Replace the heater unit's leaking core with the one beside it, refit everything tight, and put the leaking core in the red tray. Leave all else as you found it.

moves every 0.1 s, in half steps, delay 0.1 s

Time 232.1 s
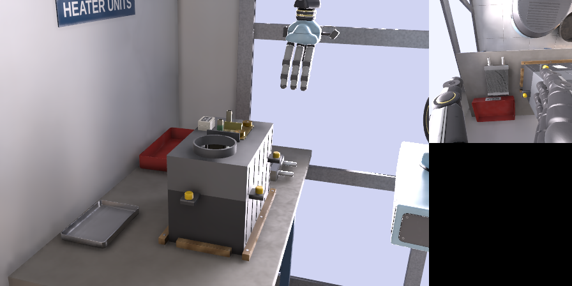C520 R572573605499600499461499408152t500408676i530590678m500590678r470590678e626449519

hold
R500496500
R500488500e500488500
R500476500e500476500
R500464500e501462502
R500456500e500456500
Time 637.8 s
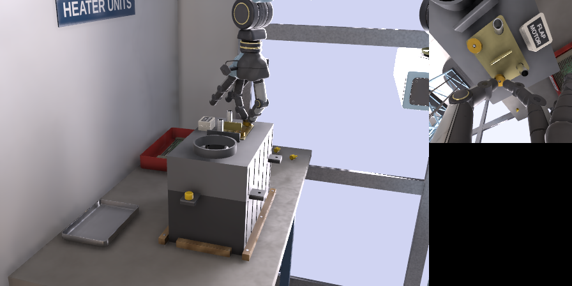C520 R529591562500600500447500585009t500483676i530624657m500515678r470625657e568419526

R497510499500620500500
R497508499500616500500m500499500
R497508499501612502500
R497508499501608502500
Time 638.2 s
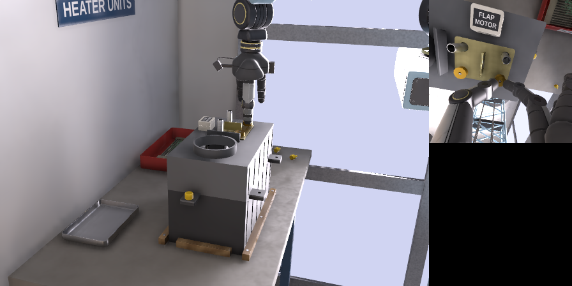C520 R530591561501600500525500597009t500483676i530624657m500515678r470625657e565422515

R498508501501606502500e480532439
R498506501500606500500m500498500e479536435
R497504499502604499500
R496500500502602499500
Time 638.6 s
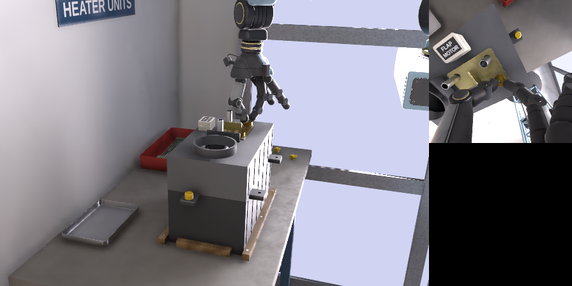C520 R530591561500600499583500556008t500484676i530624657m500515678r470625657e563427504

R496496501501558502500
R498494501500484500500m500498500
R501492502500424500500m500498500
R499494503500402500500
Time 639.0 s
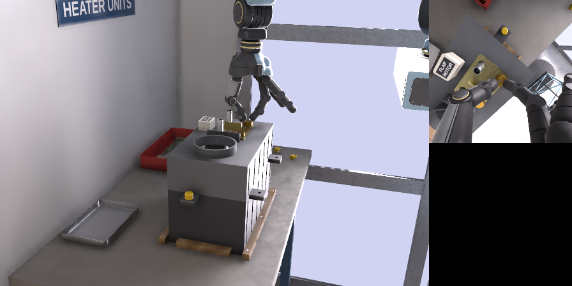C520 R529590561500600500592500539009t500483676i530624657m500515678r470625657e562430498

R501498502500398500500e514472551
R501500502500398500500m500501500
R500500500500396500500
R500498500500394500500
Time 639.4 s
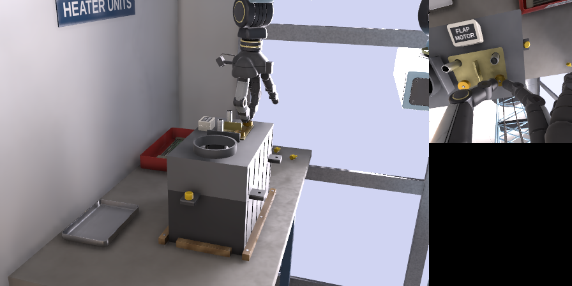C520 R529590562500600500543500590008t500483676i530624657m500514678r470625657e565424508

R500500500499392498500
R500500500499392498500
R500504500500390500500
R501506502500388500500e509490555
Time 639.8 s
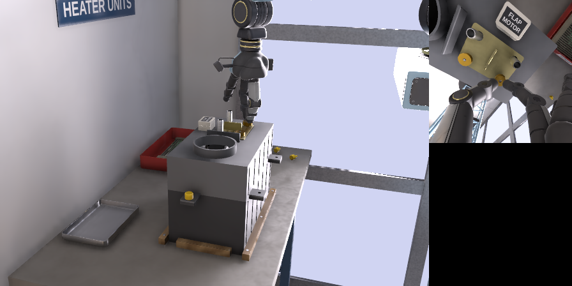C520 R529590561500600500469500595009t500483676i530624657m500515678r470625657e568420520

R501506502500414500500
R499504498500456500500
R499504498
hold
